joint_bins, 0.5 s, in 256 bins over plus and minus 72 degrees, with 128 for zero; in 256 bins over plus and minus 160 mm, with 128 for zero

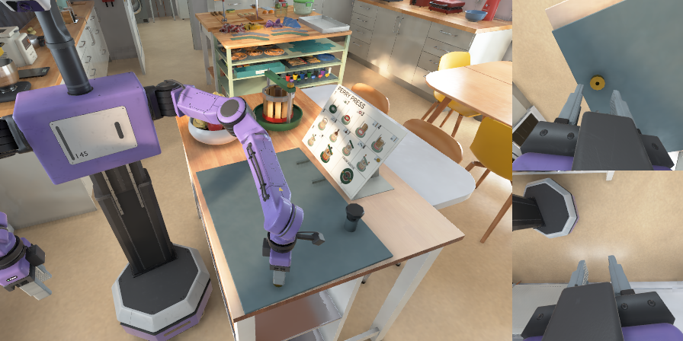R joints 118 59 58 119 -53 -87 -10, 441 -213 1033, 0 8 -100, 100 0 0, 38. L joints 99 29 54 49 -37 -86 -89, 655 319 972, 0 0 -100, -80 61 0, 49. Torso joints 829. Base. Camera 1003 63 1674, -68 37 -64, 49 87 -1

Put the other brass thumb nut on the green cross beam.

128 128 128 128 128 128 128 103 119 125 128 122 125 136 116 132 128 128 128 128
